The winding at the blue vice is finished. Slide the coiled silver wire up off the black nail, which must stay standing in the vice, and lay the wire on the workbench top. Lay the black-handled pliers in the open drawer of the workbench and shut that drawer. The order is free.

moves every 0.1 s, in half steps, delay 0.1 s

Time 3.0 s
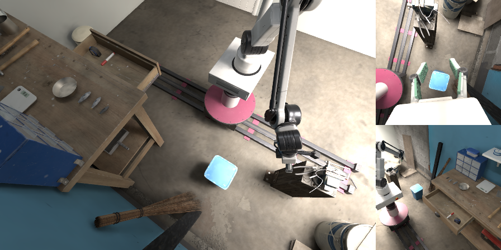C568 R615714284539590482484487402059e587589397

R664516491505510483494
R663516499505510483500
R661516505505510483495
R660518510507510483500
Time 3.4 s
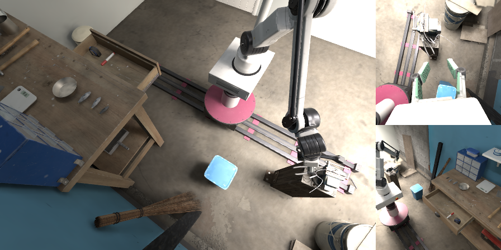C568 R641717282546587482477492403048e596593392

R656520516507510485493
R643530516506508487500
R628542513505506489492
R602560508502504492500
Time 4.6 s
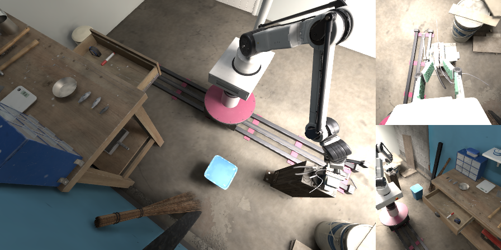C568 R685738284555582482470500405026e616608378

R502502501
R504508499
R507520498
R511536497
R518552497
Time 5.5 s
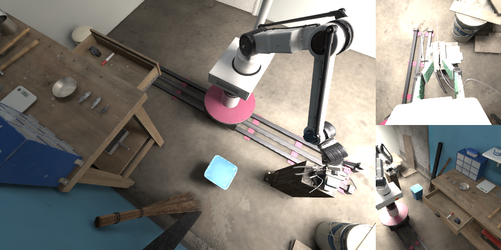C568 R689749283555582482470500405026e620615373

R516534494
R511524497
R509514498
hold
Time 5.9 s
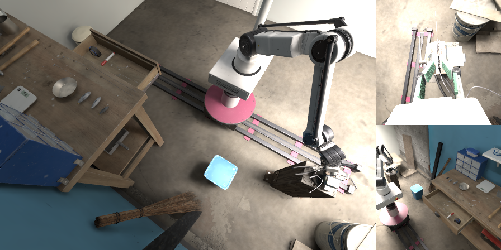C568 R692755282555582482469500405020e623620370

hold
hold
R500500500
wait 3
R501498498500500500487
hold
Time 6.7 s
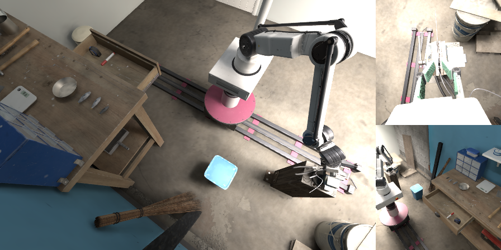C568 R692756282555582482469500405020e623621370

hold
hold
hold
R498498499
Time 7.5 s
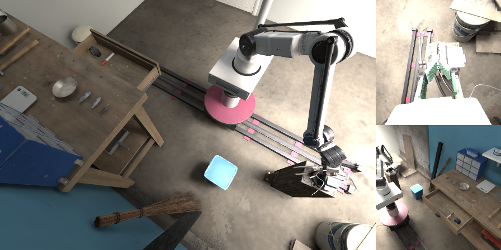C568 R692755282555582482469500405005e623620370

R500462500
R498456499
R496448501
R489432503500500500508
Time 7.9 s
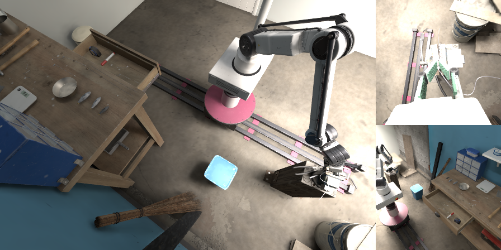C568 R692751282554582482469500405005e622617372

R482418505
R474400509
R469398507
R455392505
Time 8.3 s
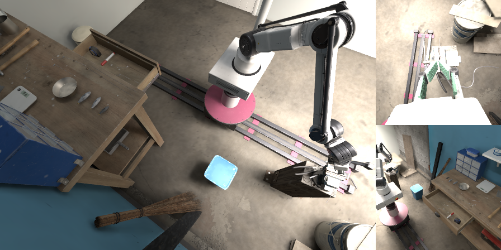C568 R690738282554582482469500405005e618609378

R435392499
R414398495501504498500
R396402492
R380404491500506500500
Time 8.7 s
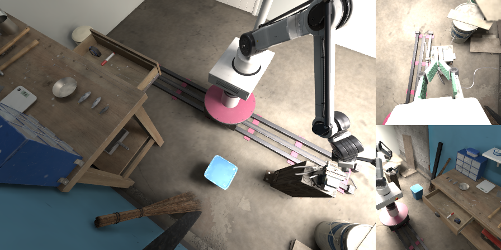C568 R681720283554582482469500405004e611599387

R373406491500506500500
R372406495500506500500
R371406499498506499500
R372404503500506500500
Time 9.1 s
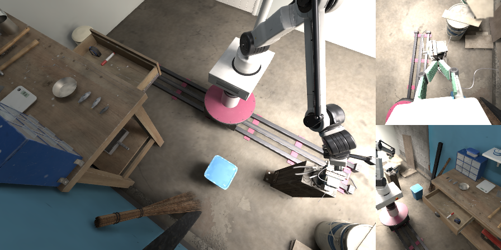C568 R663706281554582481466500406004e600591397

R370404507500506500500
R372402510500506500500
R373402514500508500500
R375402519500508500500
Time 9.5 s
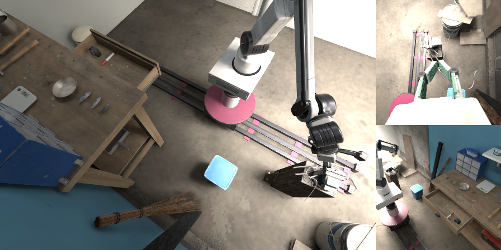C568 R639688282553582478462500407005e591584408

R376402523
R377402526500506500500
R378400530500506500500
R379400535500508500500
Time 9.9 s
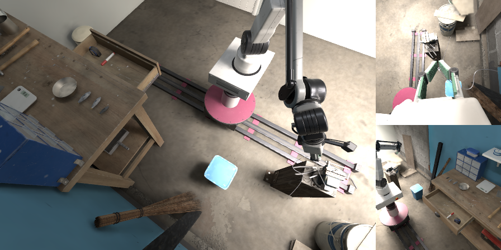C568 R618672286553582476459500409004e586580420

R382400538500508500500
R392406539
R406416536500506500500
R429436529
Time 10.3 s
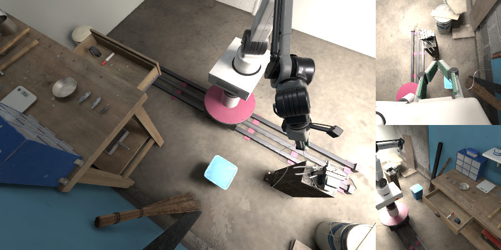C568 R600657291552582474455500411004e583577431

R450456520
R472476510
hold
hold
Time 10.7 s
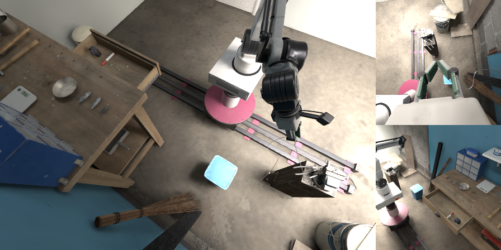C568 R588646296551582473453500412004e582576436

hold
hold
hold
hold
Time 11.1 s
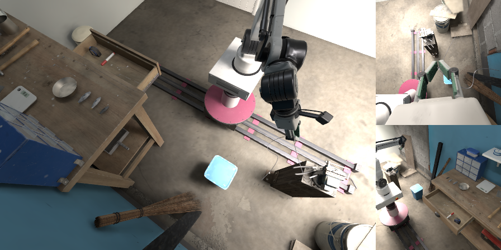C568 R588646296551582473453500412004e582576436

hold
hold
hold
hold
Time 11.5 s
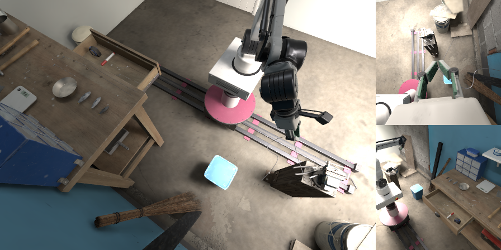C568 R588646296551582473453500412004e582576436

hold
hold
hold
hold
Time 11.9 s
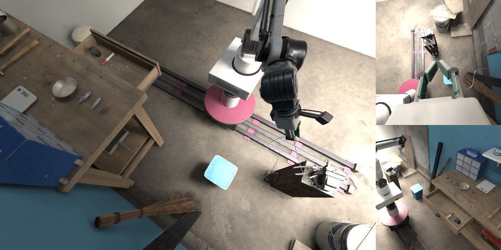C568 R588646296551582473453500412004e582576436

hold
hold
hold
hold
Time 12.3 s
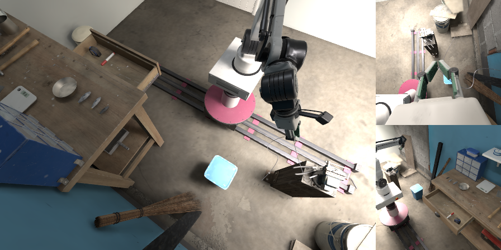C568 R588646296551582473453500412004e582576436

hold
hold
hold
hold
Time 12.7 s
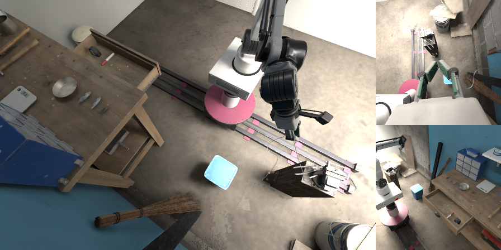C568 R588646296551582473453500412004e582576436

hold
hold
hold
hold
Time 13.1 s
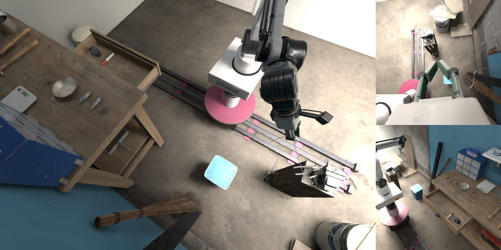C568 R588646296551582473453500412004e582576436

hold
hold
hold
hold
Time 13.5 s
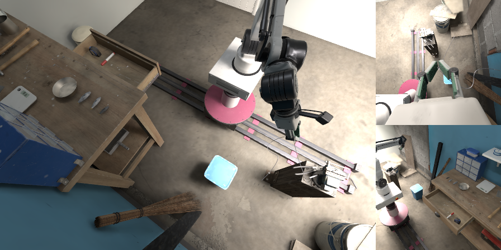C568 R588646296551582473453500412004e582576436

hold
B499500499
B494500495
B485500488
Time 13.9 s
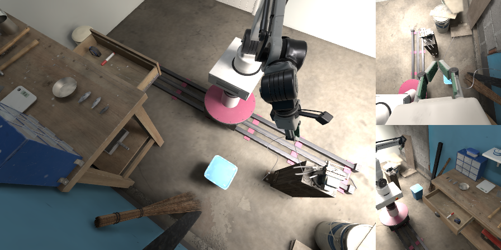C568 R588646296551582473453500412004e582576436

B475500479
B465499471
B456498464
B448497458
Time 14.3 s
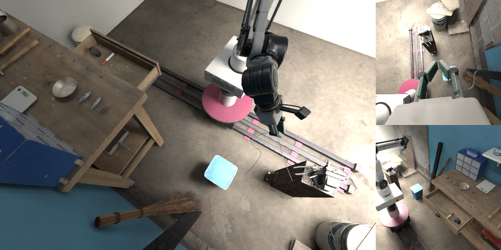C568 R575646299550582471450500414004e574576441

B442495452
B436493448
B432490444
B429486442
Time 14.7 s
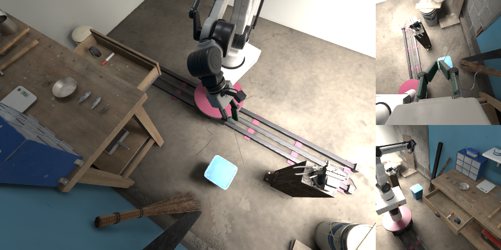C568 R531646314546582464438500422004e552576453

B429483441
B430481441
B433478443
B437476445
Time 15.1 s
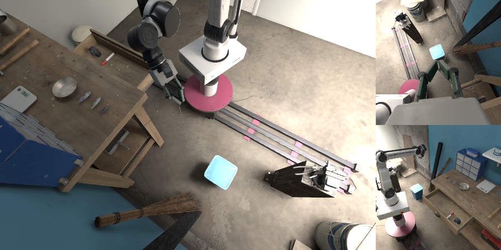C568 R480646336539581457426500433004e523576470

B442476449
B448476453
B456477459
B464480466
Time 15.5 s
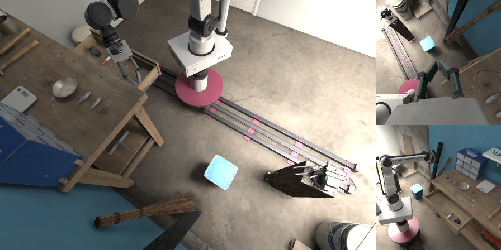C568 R436645359532581452417500445004e498576485

B473484474
R502500499 B481488481
B489493489
hold
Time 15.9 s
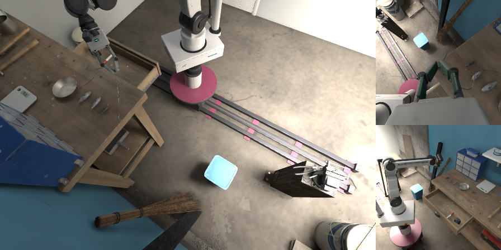C568 R414646372529581450413500451004e485576493

hold
hold
hold
hold
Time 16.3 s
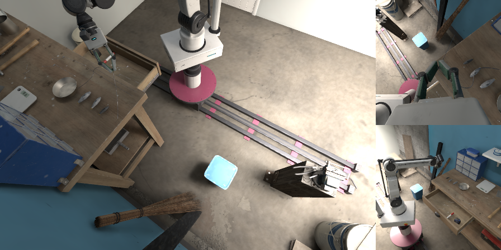C568 R411646374528582449412500452004e484576494

hold
hold
hold
hold
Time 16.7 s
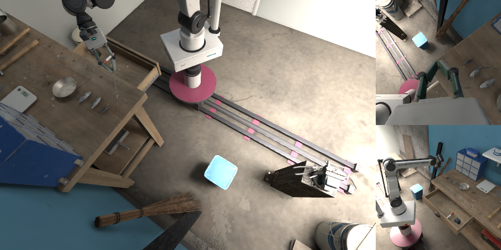C568 R410646374528582449412500452004e484576494

hold
hold
hold
hold
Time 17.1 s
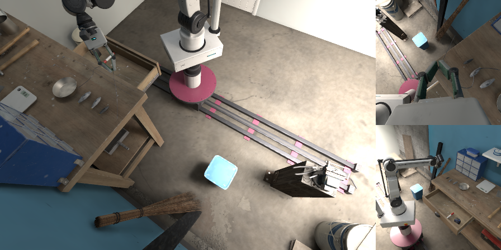C568 R410646374528582449412500452004e484576494

hold
hold
hold
hold
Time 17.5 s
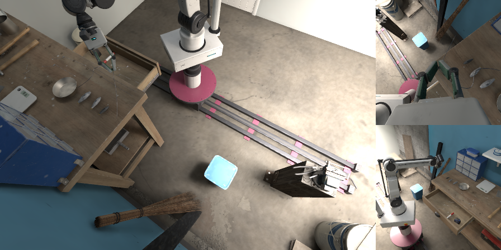C568 R410646374528582449412500452004e484576494

hold
hold
hold
hold
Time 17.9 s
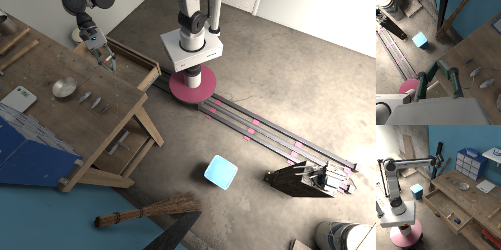C568 R410646374528582449412500452004e484576494

hold
hold
hold
R498500499
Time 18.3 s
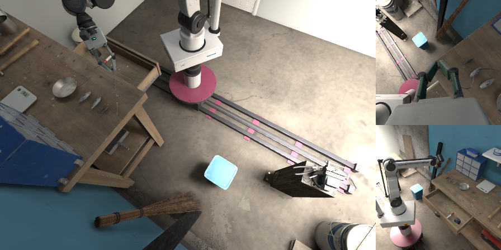C568 R410646374528582449412500452004e484576494

R489504495
R474508488500498500500
R450514479500496500500
R424520469500492500500
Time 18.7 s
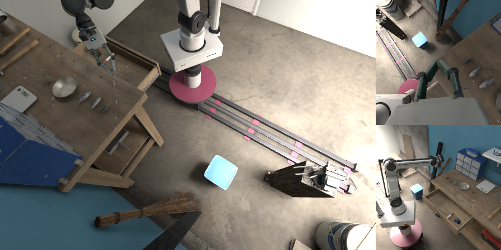C568 R409646373528582449412500452004e483577493

R396528456500490500500
R378536447500490500500
R367538443500490500500
R363540442499490502500
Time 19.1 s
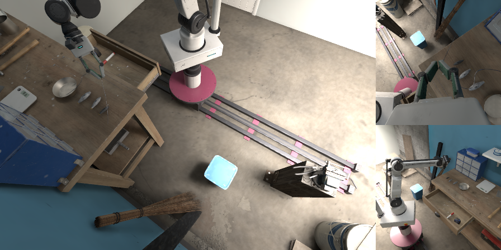C568 R397649368530582451414500448004e469581482

R361540442499488502500
R363542442499488502500
R366544445500490500500
R377550451500490500500
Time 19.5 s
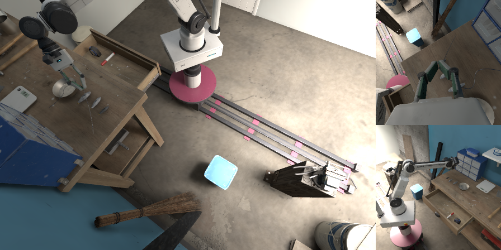C568 R371656357534582453419500442004e449592467

R397562461499492502500
R418576473499494502500
R445592488
R466602500
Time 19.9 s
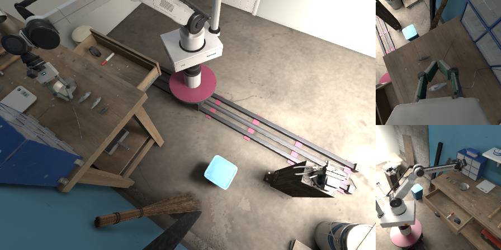C568 R353666350536582456422501437004e432609456

R481606509
R488602513
R490590512
R493578510
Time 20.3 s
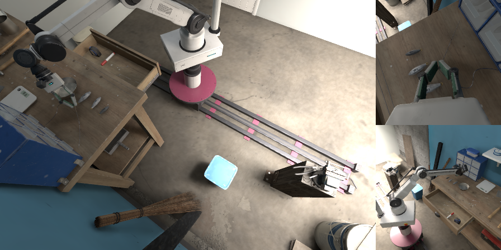C568 R348683351536582455422500437004e427614454

R496560507
R497546503
R499530502
R499518502
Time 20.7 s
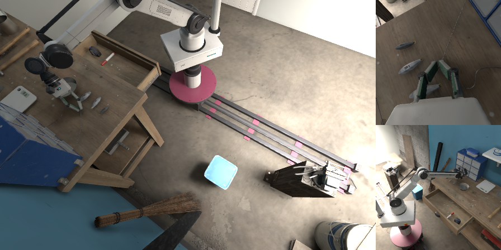C568 R347695352536582455422500437004e425616453

R499510502
hold
hold
hold
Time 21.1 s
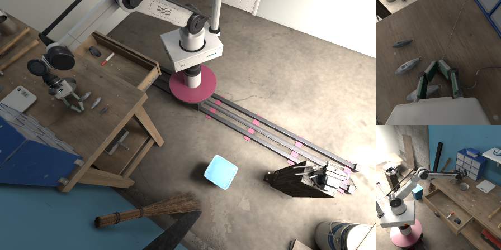C568 R347697352536582455422500437004e425617453

hold
hold
hold
R501500498
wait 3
R500498500500500500515
hold
R499494502
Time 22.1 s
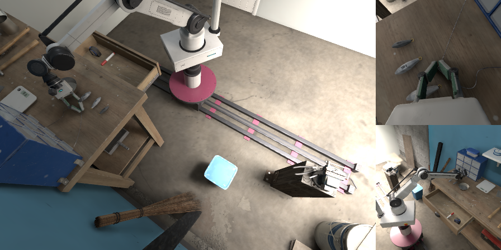C568 R347697352536582456422500437006e425617453

R499480504
R496462505
R493436508
R493418510
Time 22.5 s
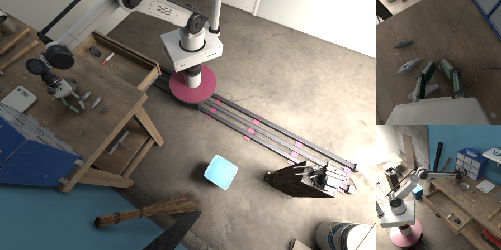C568 R347694353536582456422500437019e425616454

R500408506
R515410498498498499500
R543426482
R572444467
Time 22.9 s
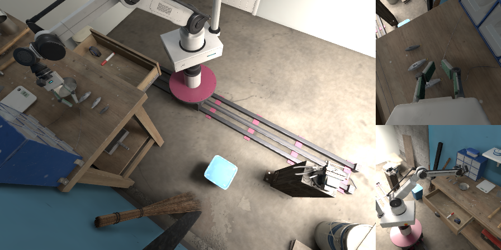C568 R347680354536582456422500437019e427613455

R604466452500496500500
R628482442
R644492437500494500500
R652494439
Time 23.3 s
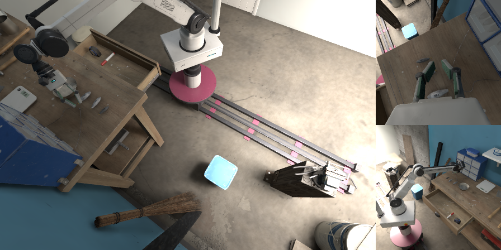C568 R358673348537582456423500436019e436606455

R655496444500494500500
R655498450
R657500455501494498500
R658502460
